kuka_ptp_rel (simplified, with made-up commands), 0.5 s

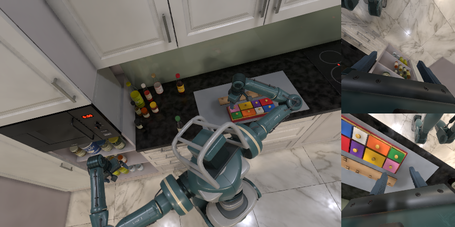R joints 85 93 -53 129 111 -114 26, 269 -379 169, 1 0 -100, -25 97 0, 60. L joints 6 111 13 109 116 -100 23, 336 421 204, 0 0 -100, 0 100 0, 110. Torso joints 272. Base. Camera -152 150 1118, 55 -16 -82, -55 -81 -21

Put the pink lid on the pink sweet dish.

R: PTP_REL {A1 1.48, A2 -1.01, A3 0.45, A4 0.58, A5 1.62, A6 -1.26, A7 2.19}
